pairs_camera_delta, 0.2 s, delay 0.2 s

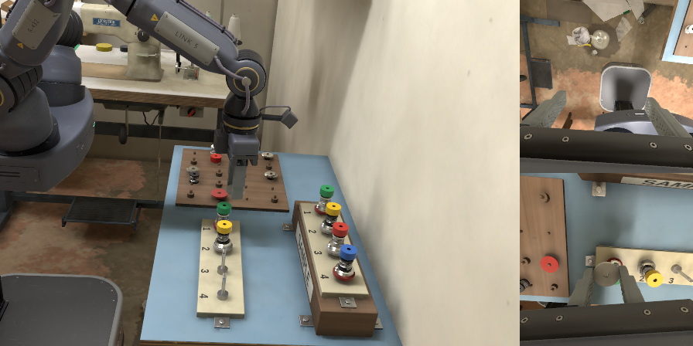R -47 27 1035, -10 88 46, 22 47 -86, 34. L -235 -403 1440, -11 88 46, 9 47 -88, 110. Base. Camera 1451, 11 -88 -46

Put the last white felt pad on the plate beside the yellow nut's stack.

R: position x=-7 y=+47 z=-90 rotation rx=-0.6 ry=+6.5 rz=+3.6 grip=-6 | L: position x=+0 y=+0 z=+0
